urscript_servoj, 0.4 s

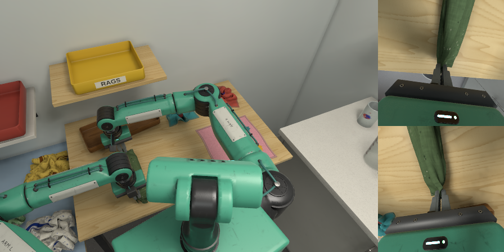R joints 94 11 -97 83 93 -89 -100, 608 13 57, -1 -10 -100, 16 98 -10, 4. L joints 89 31 -91 130 88 -83 90, 387 49 56, -2 -11 -99, -15 -98 11, 4. Torso joints 619. Base. Camera -78 112 921, 57 -36 -74, -53 -85 1
servoj([1.6400, 0.1949, -1.6994, 1.4420, 1.6222, -1.5591, -1.7447]) # right
rq_move(245) # right
servoj([1.5458, 0.5447, -1.5917, 2.2677, 1.5295, -1.4491, 1.5707]) # left
rq_move(246) # left
set_torso([0.619])
set_base([0.000, 0.000, 0.0000])

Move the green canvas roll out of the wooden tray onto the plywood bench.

servoj([1.6218, 0.1015, -1.7201, 1.3395, 1.6164, -1.5912, -1.7533]) # right
rq_move(255) # right
servoj([1.5103, 0.6509, -1.6043, 2.2968, 1.4995, -1.3852, 1.4918]) # left
rq_move(248) # left
set_torso([0.621])
set_base([0.000, 0.000, 0.0007])
